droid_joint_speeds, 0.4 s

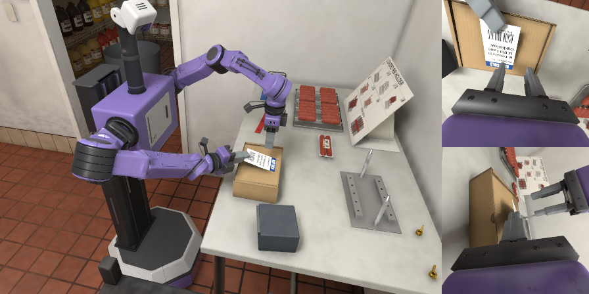R joints 143 51 26 137 -50 31 63, 491 -68 106, 65 73 -19, 28 1 96, 0. L joints 126 -4 56 52 -5 -108 81, 566 -14 149, -1 0 -100, -5 100 0, 42. Torso joints 653. Base. Camera 642 -905 774, -22 77 -60, 96 28 1

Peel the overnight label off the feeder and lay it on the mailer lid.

[-0.04, -0.01, 0.00, 0.01, -0.02, 0.05, -0.04, 1.00, -0.29, -0.23, -0.04, -0.25, -0.16, 0.18, -0.08, 0.56, -0.001, 0.000, 0.000, 0.000]
